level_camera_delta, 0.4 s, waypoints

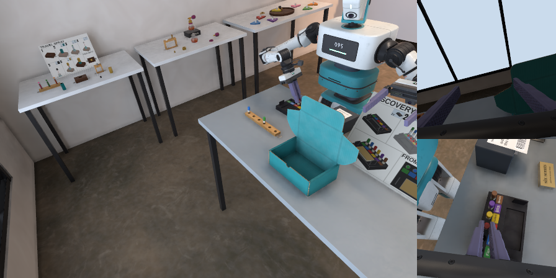R 395 824 1318, 27 89 -36, -81 1 -59, 13. L 518 566 752, -83 23 -51, -49 12 86, 128. Base. Camera 875, -8 61 78, 99 14 0

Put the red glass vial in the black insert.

R496503499500500501487 L500500500
